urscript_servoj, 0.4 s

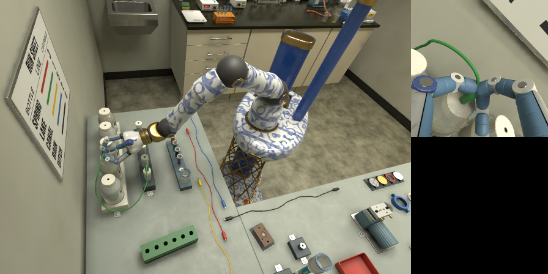R joints 25 53 -20 103 -2 -50 98, 590 -458 999, 74 -63 -24, -61 -78 16, 0, tips 0 -11 131, 2 1 130, -4 7 130. Torso joints 586. Base. Camera 920 16 1706, -64 -20 -74, -43 89 13
servoj([0.4439, 0.9171, -0.3521, 1.8032, -0.0357, -0.8714, 1.7126])
rq_move(255)
set_thumb([0.000, -0.011, 0.131])
set_index([0.002, 0.001, 0.130])
set_middle([-0.004, 0.007, 0.130])
set_torso([0.586])
set_base([0.000, 0.000, 0.0000])

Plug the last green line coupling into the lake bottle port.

servoj([0.4425, 0.9301, -0.3507, 1.8044, -0.0299, -0.8711, 1.7076])
rq_move(220)
set_thumb([0.000, 0.009, 0.115])
set_index([-0.022, -0.013, 0.103])
set_middle([0.017, -0.010, 0.104])
set_torso([0.585])
set_base([0.000, 0.000, -0.0003])
